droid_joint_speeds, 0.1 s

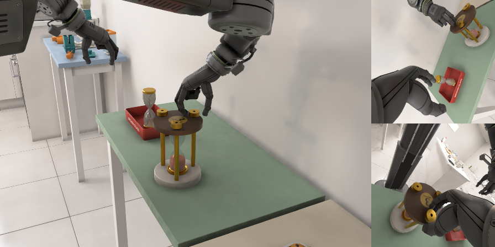R joints 76 30 -103 69 124 -72 -104, 487 -114 173, 0 0 -100, -67 74 0, 36, tips 12 15 105, 20 63 105, 5 63 105, -8 34 56, -18 33 49. L joints 68 69 -93 133 30 -55 36, 437 208 245, 20 24 -95, -77 64 0, 50, tips 13 -7 105, 20 -71 106, 5 -70 105, -8 -34 56, -18 -32 50. Torso joints 930. Base. Camera -127 -685 533, 65 63 -42, 70 -71 1

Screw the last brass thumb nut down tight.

[-0.01, 0.04, 0.00, 0.07, 0.00, 0.05, 0.05, 0.74, 0.000, 0.018, 0.000, 0.000, -0.025, 0.000, 0.000, -0.018, 0.000, 0.000, 0.000, 0.000, 0.000, 0.000, 0.000, 0.00, 0.00, 0.00, 0.01, 0.00, -0.01, 0.00, 0.37, 0.000, 0.000, 0.000, 0.000, 0.000, 0.000, 0.000, 0.000, 0.000, 0.000, 0.000, 0.000, 0.000, 0.000, 0.000, 0.000, 0.000, 0.000, 0.00]
